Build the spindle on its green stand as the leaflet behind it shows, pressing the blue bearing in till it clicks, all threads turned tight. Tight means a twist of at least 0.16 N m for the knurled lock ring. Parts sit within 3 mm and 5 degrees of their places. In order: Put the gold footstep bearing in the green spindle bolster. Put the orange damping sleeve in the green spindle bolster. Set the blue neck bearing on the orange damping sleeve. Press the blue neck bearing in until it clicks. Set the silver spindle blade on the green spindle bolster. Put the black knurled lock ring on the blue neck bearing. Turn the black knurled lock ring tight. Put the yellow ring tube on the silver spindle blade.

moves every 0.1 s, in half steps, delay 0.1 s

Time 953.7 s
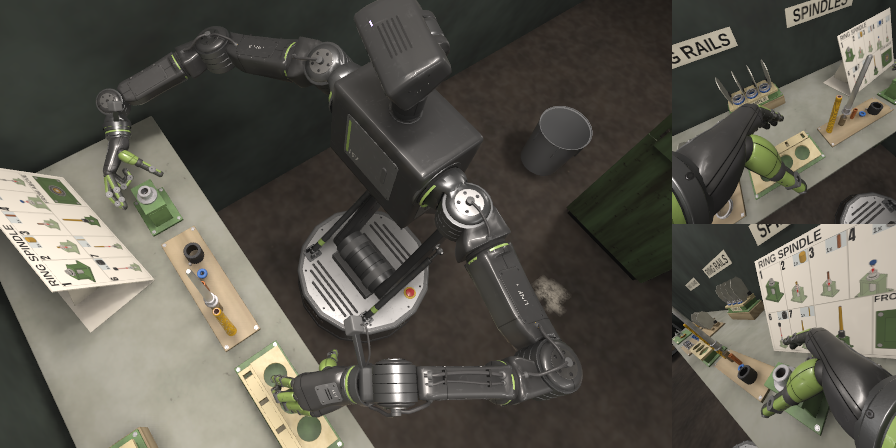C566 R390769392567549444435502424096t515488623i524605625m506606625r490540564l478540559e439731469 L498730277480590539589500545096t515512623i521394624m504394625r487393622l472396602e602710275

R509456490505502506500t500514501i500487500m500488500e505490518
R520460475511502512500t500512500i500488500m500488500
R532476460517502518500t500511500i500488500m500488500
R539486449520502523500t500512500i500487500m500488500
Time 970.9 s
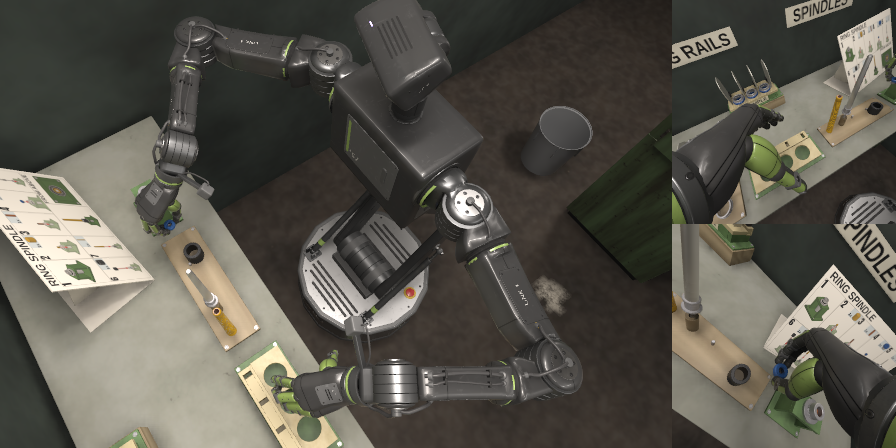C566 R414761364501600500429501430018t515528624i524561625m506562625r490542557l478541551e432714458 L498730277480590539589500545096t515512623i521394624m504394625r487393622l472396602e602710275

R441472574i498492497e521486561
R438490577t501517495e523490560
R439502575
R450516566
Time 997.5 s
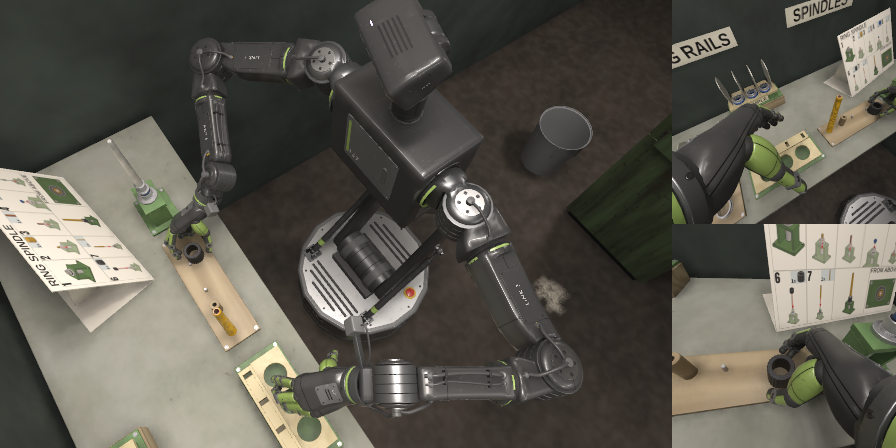C566 R421792359508586450401501485060t515509625i524584626m506584625r490540566l479539559e436732461 L498730277480590539589500545096t515512623i521394624m504394625r487393622l472396602e602710275

Rt500504500i500495500m500495500
Rt500504500i500495500m500495500
Rt500504500i500494500m500495500
Rt500504500i500494500m500495500
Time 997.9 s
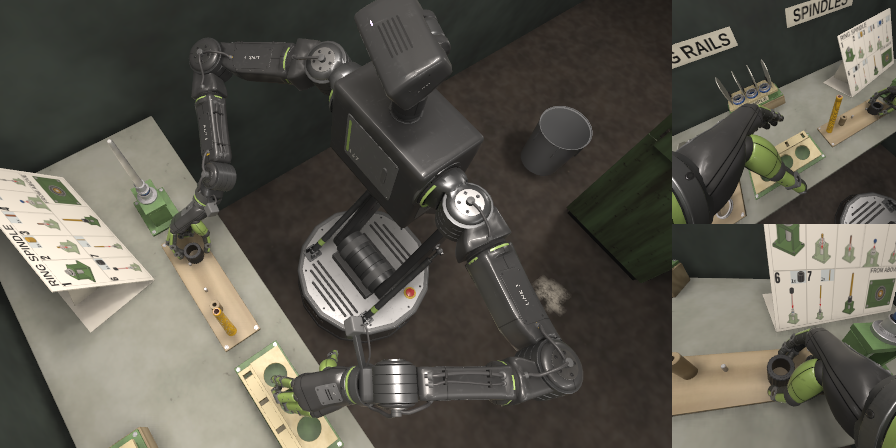C566 R421792359508586450401501485048t516514625i524577626m506577625r490540566l479539559e436732461 L498730277480590539589500545096t515512623i521394624m504394625r487393622l472396602e602710275

Rt499504500i500494500m500495500
Rt499505500i500494500m500495500
Rt500503499i499497499m500499499
Rt501510498i499495498m500497498r500501498l500500499
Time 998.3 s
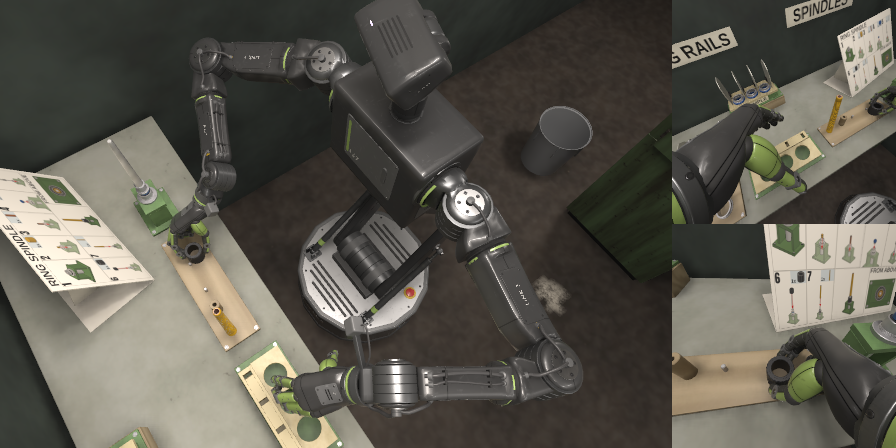C566 R421792359508586450401501485041t515516625i524572626m506573626r490540566l479539559e436732461 L498730277480590539589500545096t515512623i521394624m504394625r487393622l472396602e602710275

Rt502517497i499493498m500494498r500500497l500500497
Rt502518496i499492498m500493498
R500494500t501518497i499491499m500492499r500500497l501500497
R500466500m500492498r500500497
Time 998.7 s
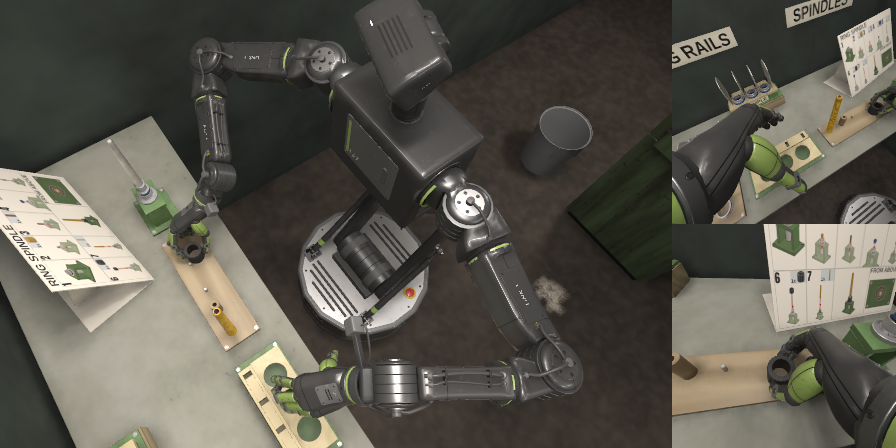C566 R421792359508586450401501485039t515518624i524572625m506573625r490540563l479540557e436732461 L498730277480590539589500545096t515512623i521394624m504394625r487393622l472396602e602710275

R499432502i499490498r500500497l500500498
R498406506499496502500r500500497l500500498e493452517
R497394510500492500500e495444524
R495390515500488500500t502518497r500501498l500501498e501446530
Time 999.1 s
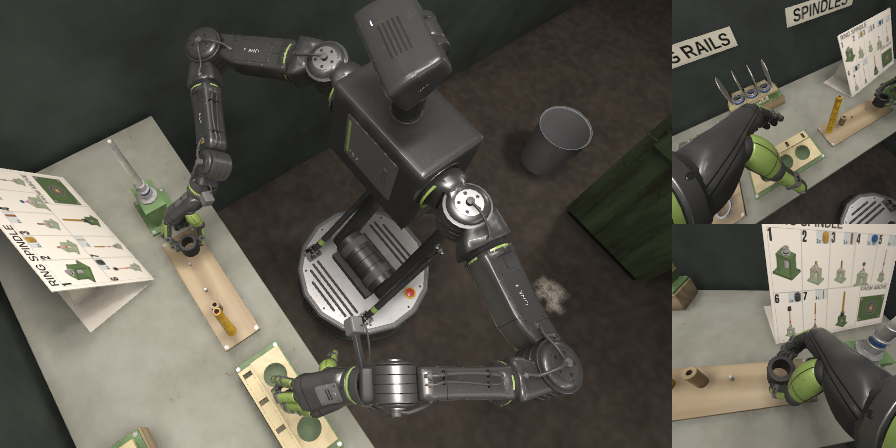C566 R420776360509586450402500483039t515518624i524572625m506573625r491540559l479540554e435726463 L498730277480590539589500545096t515512623i521394624m504394625r487393622l472396602e602710275

R492390520500484500500e507448538
R489390522500482500500e510448537
R488390524498482499500r499501499l500501499
R488392524498482499500
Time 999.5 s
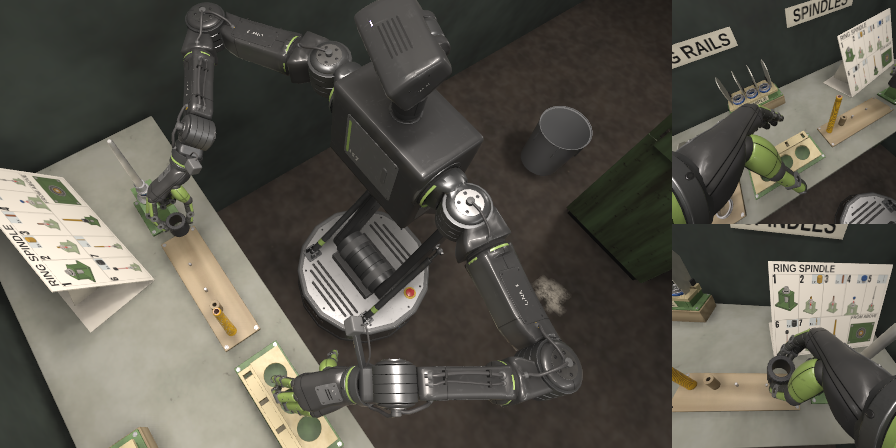C566 R419752364515586451404500471039t515518624i524572625m506573625r491541558l479541552e436715470 L498730277480590539589500545096t515512623i521394624m504394625r487393622l472396602e602710275

R488392524500482500500
R487392523500480500500r500501499
R488392524501480498500
R488394524501482498500
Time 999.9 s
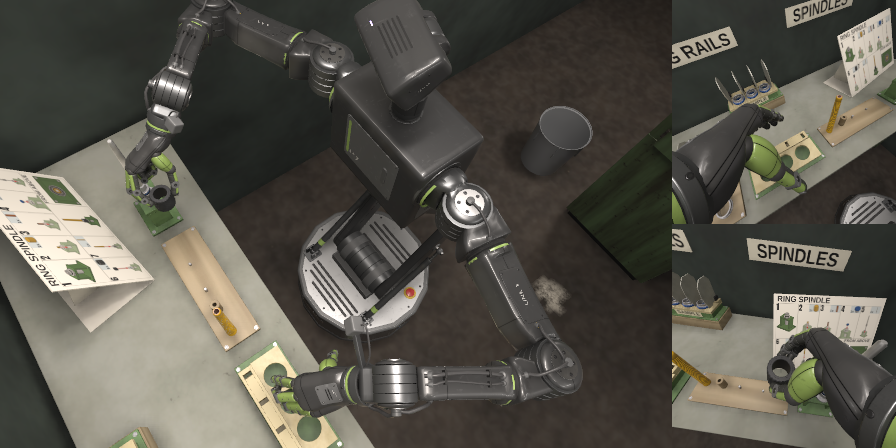C566 R416729369522585453409500458039t515518624i524572625m506573625r490542557l478541552e439708475 L498730277480590539589500545096t515512623i521394624m504394625r487393622l472396602e602710275

R486394523500482500500
R475404532500482500500
R460420542500486500500
R440446552500492500500e503486503
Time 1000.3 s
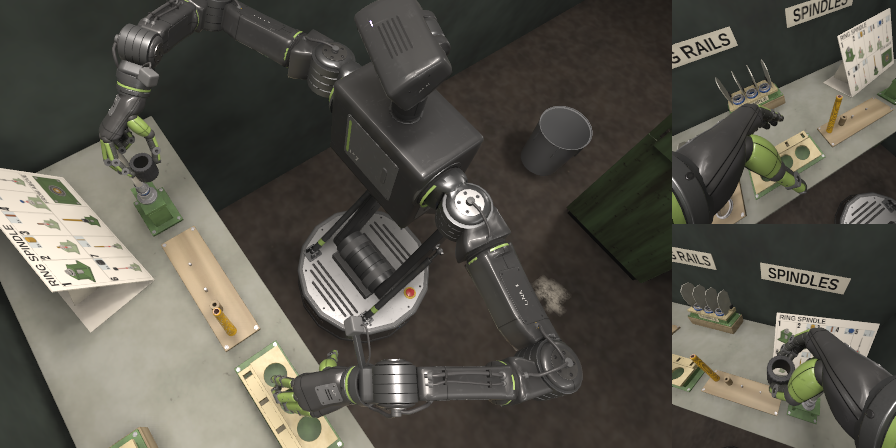C566 R412707375529585456416501446039t515518624i524572625m506573625r490542556l478541551e439703474 L498730277480590539589500545096t515512623i521394624m504394625r487393622l472396602e602710275

R426470561500496500500e506490508
R426484563
R435494553
R458506535
